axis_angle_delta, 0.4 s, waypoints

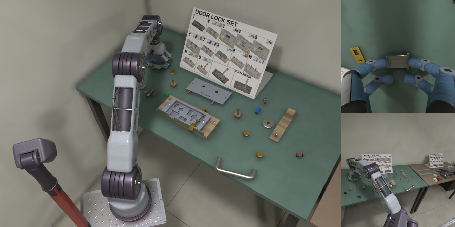R 979 -230 9, -1 0 -100, 40 92 0, 38, tips 18 -27 131, 18 27 130, -18 19 129, -18 -20 129. Base. Camera -295 -185 1143, 64 -3 -77, -17 -98 -10

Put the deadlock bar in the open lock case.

position: -2.5 -0.1 7.4; rotation: -0.02 -0.03 -1.00 7.1; gripper: 2.3; thumb: 0.0 0.7 -0.2; index: 0.0 -1.0 -0.3; middle: 0.0 -0.3 -0.1; ring: 0.0 0.3 -0.1
base: 0.0 0.0 0.0
